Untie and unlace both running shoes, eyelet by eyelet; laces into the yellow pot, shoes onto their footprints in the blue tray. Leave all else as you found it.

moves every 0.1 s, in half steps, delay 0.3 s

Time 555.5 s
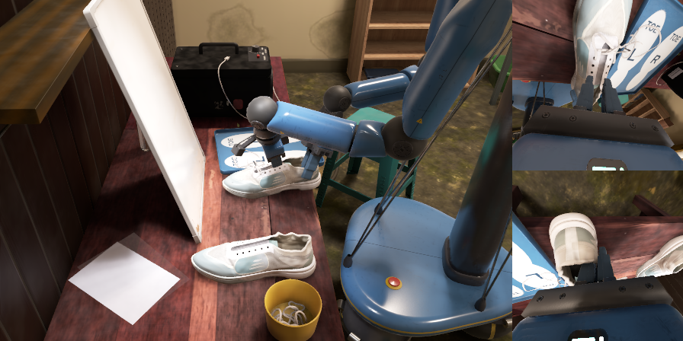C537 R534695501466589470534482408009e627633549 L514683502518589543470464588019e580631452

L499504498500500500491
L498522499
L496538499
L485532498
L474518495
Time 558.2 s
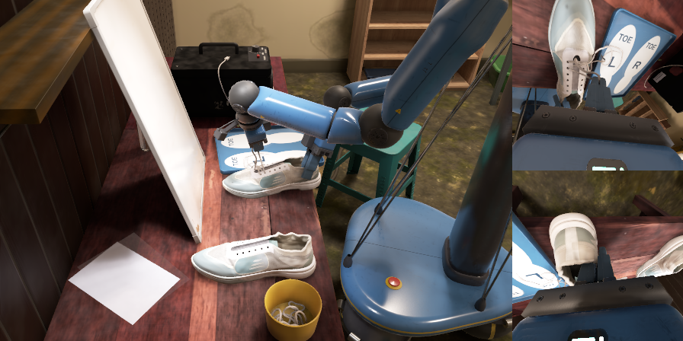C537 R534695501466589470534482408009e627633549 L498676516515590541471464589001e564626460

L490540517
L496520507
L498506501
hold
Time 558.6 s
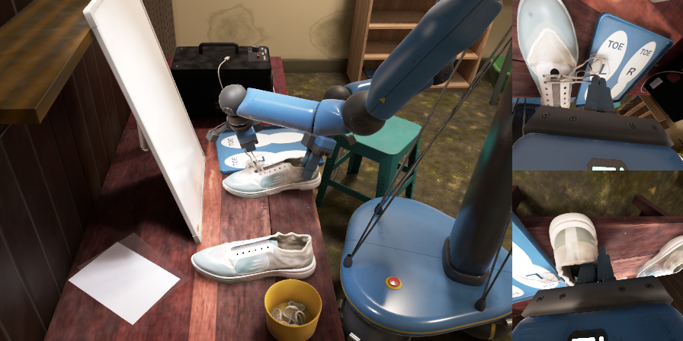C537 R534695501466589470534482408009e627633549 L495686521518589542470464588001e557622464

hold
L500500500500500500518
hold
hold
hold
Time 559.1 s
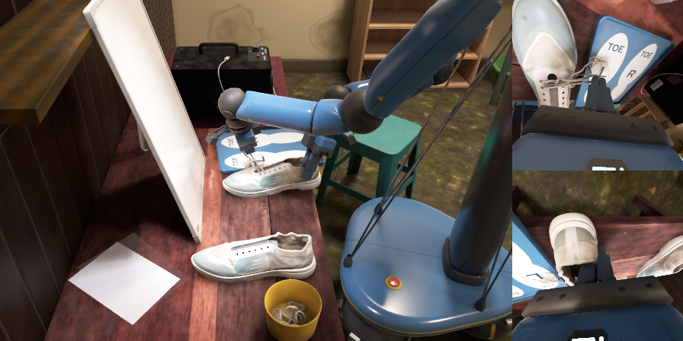C537 R534695501466589470534482408009e627633549 L495687521517589542471464588001e557622464

hold
hold
L502498501
L510480505
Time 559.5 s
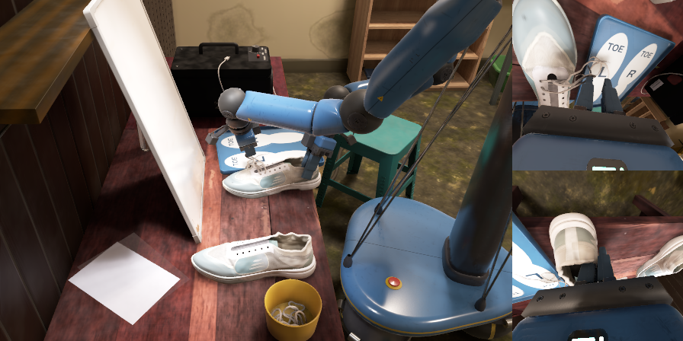C537 R534695501466589470534482408009e627633549 L495687521517589542471464588019e557622464

L520464503
L539470476
L557486446
L562500428
L558508427501500498500
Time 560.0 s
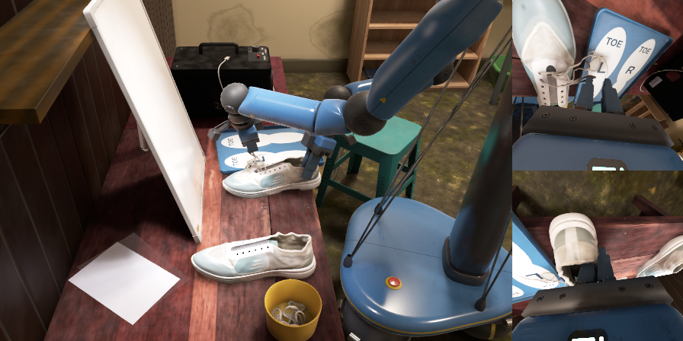C537 R534695501466589470534482408009e627633549 L498681521517589542471463588019e563625462

L545510441
L532508459499500498500
L517504478
hold
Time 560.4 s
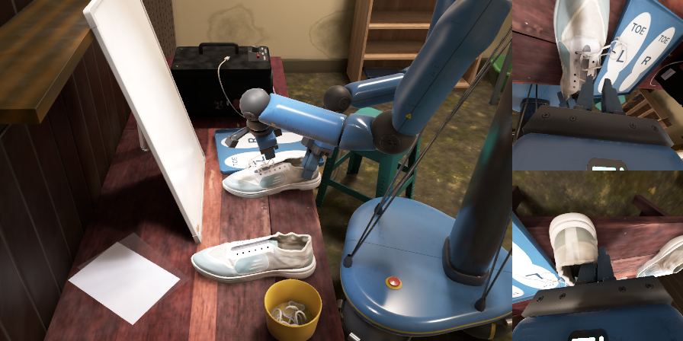C537 R534695501466589470534482408009e627633549 L511681506517589543470463588019e577631453

hold
hold
L498518501500500500491
L498534499
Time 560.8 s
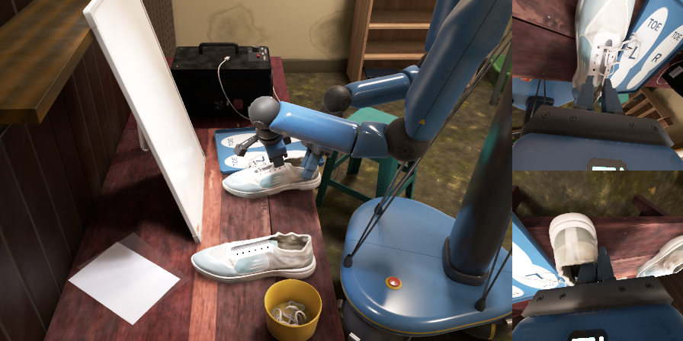C537 R534695501466589470534482408009e627633549 L514682502518589543470464588019e580631452

L493532498
L487526498
L480518497
L477510494
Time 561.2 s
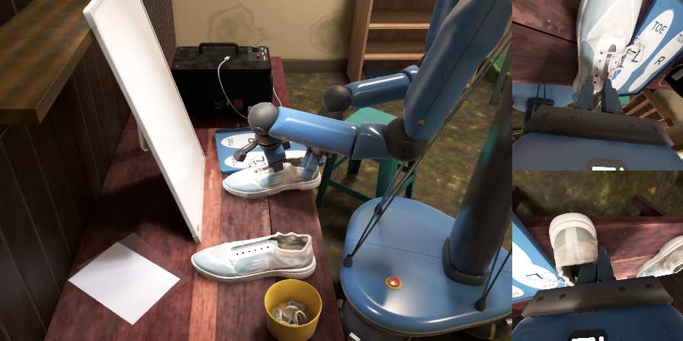C537 R534695501466589470534482408009e627633549 L514688502518589543470464588015e579631452

L476506495
L476506495
L486506496
L496506499
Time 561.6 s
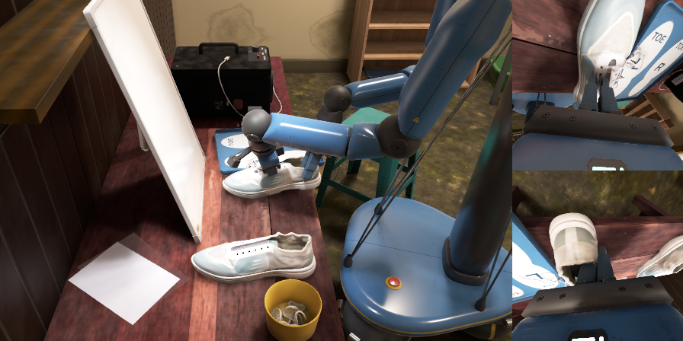C537 R534695501466589470534482408009e627633549 L509690501518589543470464588010e574630453

hold
hold
hold
hold
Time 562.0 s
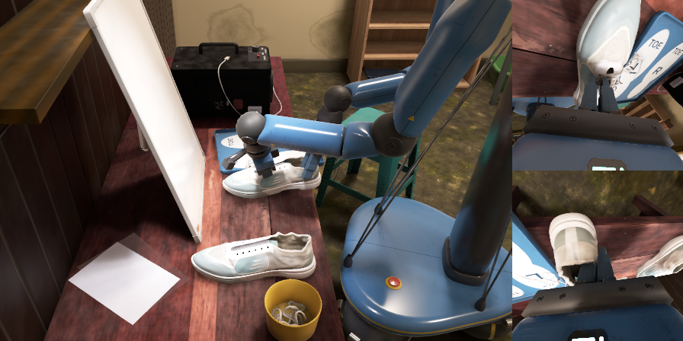C537 R534695501466589470534482408009e627633549 L507691500518589543470463588010e573629453

hold
hold
L500504500498500501490
hold
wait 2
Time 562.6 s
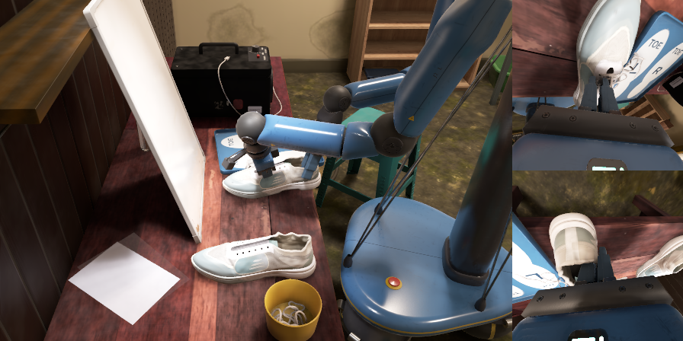C537 R534695501466589470534482408009e627633549 L507691500518589543470464588010e573629453

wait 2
L502504501
L500488506
L494466516
L482444532501500502500
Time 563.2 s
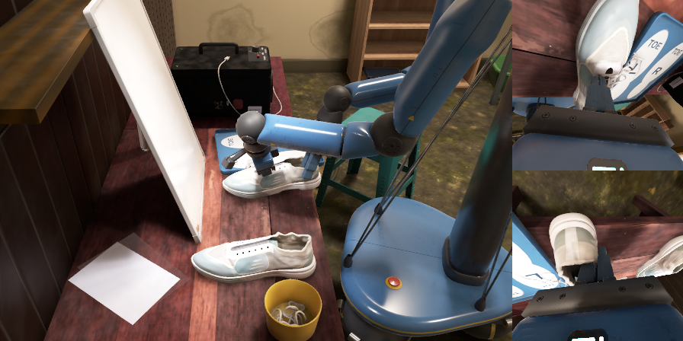C537 R534695501466589470534482408009e627633549 L507691500517589543470463588001e573629453

L472430546499500502500
L465422552499500504500
L463422552
L464456554501500502500
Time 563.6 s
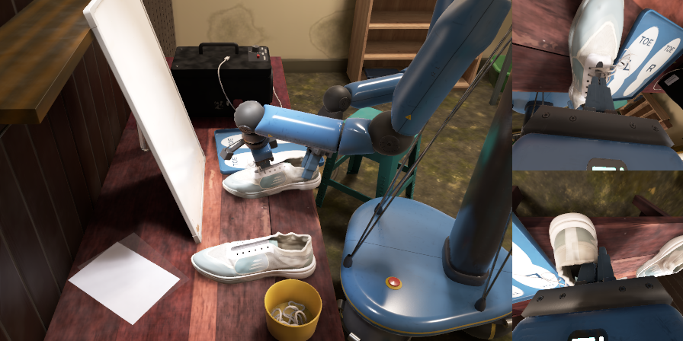C537 R534695501466589470534482408009e627633549 L504682505517589542470464588001e569628456

L462498557500500500500
L467540551
L474568541501500498500
L483568528501500498500
